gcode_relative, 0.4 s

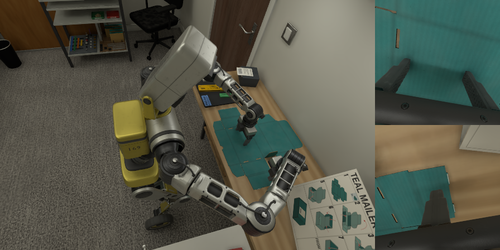R 501 -273 47, 1 3 -100, -1 -100 -3, 0. L 480 -11 15, 1 0 -100, 0 -100 0, 90. Base. Camera -23 -491 919, 21 55 -81, 96 -27 7

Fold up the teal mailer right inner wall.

T1 G91 G1 X-22.2 Y-27.4 Z-5.1 A-1.1 B-0.1 C0.0 S0.0
